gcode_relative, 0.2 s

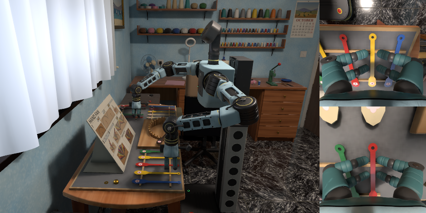R 540 -232 16, 0 0 -100, 0 100 0, 13, tips 19 -15 109, 19 15 109, -19 15 109, -19 -15 109. L 297 460 45, 0 0 -100, 0 100 0, 14, tips 19 15 109, 19 -15 109, -19 -15 109, -19 15 109. Base. Camera 320 1376 662, 3 -95 -32, -100 -3 1

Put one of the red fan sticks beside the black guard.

T1 G91 G1 X0.7 Y0.2 Z-2.3 A0.0 B0.0 C0.0 S13.0
